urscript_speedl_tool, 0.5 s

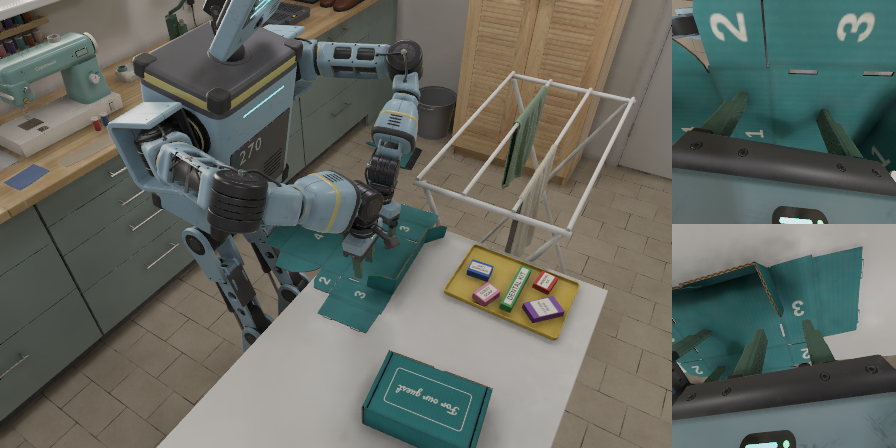R 36 910 893, 2 100 4, -49 5 -87, 46. L 72 982 1075, -11 99 -13, 75 0 -66, 91. Base. Camera 998, -2 66 76, 100 4 0

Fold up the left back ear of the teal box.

speedl(in_tool([-0.158, 0.016, 0.055, -0.02, -0.01, 0.00]), a=5) # right
rq_move(0) # right
speedl(in_tool([0.000, 0.000, 0.000, 0.00, 0.00, 0.00]), a=5) # left
rq_move(45) # left
set_base([0.000, 0.000, 0.000])
